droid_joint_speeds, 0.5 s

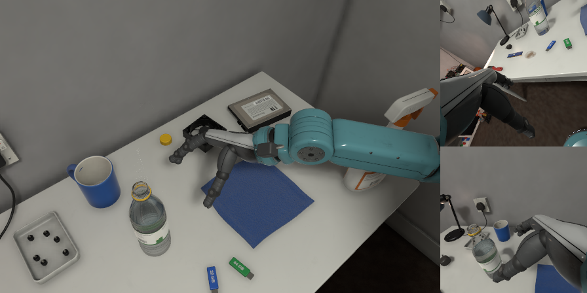R joints -5 18 7 103 15 -38 68, 495 -339 167, 59 48 -65, 63 -77 0, 96, tips 15 -10 124, 21 104 125, 4 104 125. L joints 0 6 -60 108 -31 -82 59, 284 -9 94, 0 0 -100, -100 0 0, 96, tips 15 12 123, 21 -106 124, 4 -106 125. Torso joints 426. Camera 426 2 679, 4 -63 -77, -100 -9 2

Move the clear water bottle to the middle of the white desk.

done
